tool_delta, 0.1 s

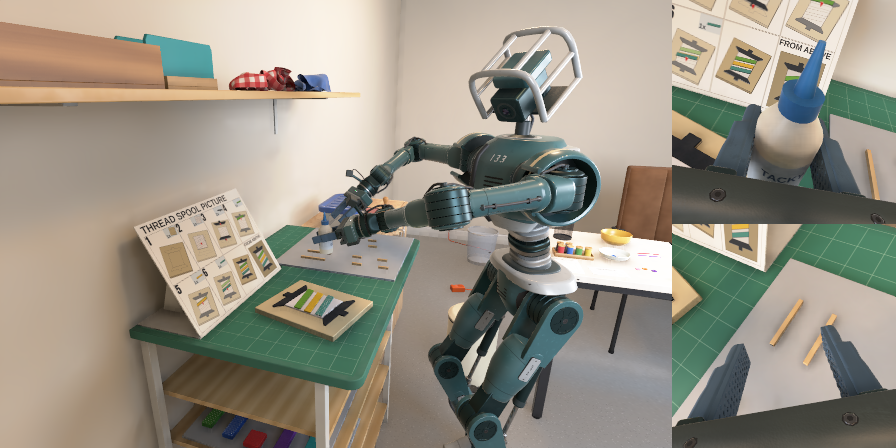R 8 403 1322, -71 65 -29, -38 0 92, 60. L -50 393 1096, -93 32 21, 22 0 98, 38. Base. Camera 550, 0 31 95, 100 0 0

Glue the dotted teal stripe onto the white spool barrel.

R478540469488499510500 L494548524494501502490 B500500500
